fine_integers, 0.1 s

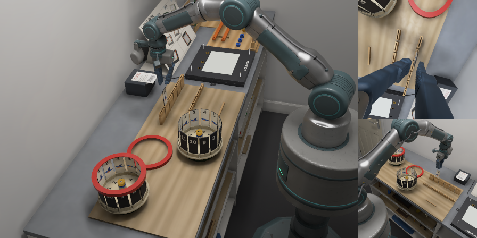R 622 -346 198, 0 0 -100, 95 -31 0, 16. Base. Camera 455 1032 1175, 6 -75 -65, -100 -2 -7
62180,-34580,19787,-25378,-18465,18,1600,0,0,0

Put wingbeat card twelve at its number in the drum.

62125,-34525,18038,-25377,-18466,19,1600,3,-11,0
